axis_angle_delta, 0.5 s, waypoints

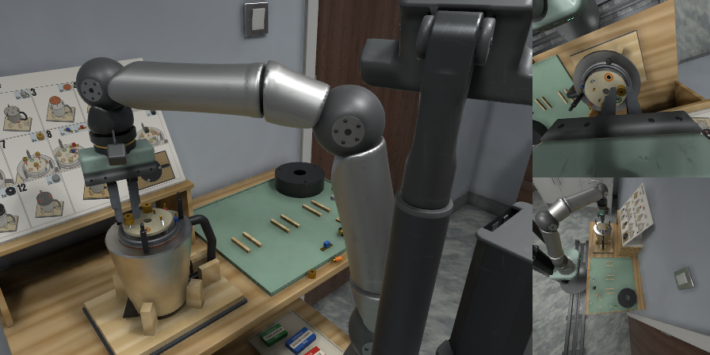R 388 287 245, 0 0 -100, 21 98 0, 17. Base. Camera -241 482 620, 70 -56 -45, -63 -78 0

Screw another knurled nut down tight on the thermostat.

position: 0.0 0.0 -0.7; rotation: 0.56 -0.78 -0.26 0.1; gripper: 0.0
